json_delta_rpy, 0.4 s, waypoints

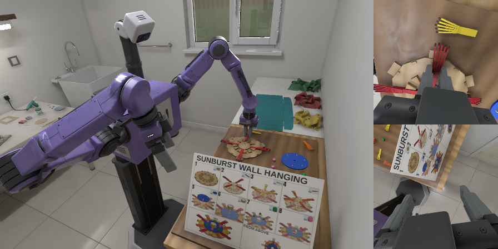R 396 -245 405, 24 20 -95, 64 -77 0, 94. L 388 436 51, 0 0 -100, 99 14 0, 15. Base. Camera 732 -595 791, -51 68 -52, 83 55 -9

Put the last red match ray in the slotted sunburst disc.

{"right": {"position": {"x": 0.1, "y": -0.1, "z": -0.1}, "rotation": {"roll": 0.1, "pitch": 0.0, "yaw": 0.0}}, "left": {"position": {"x": 0.1, "y": 2.8, "z": -8.4}, "rotation": {"roll": 0.1, "pitch": 0.5, "yaw": 1.1}, "grip": 0.00}}
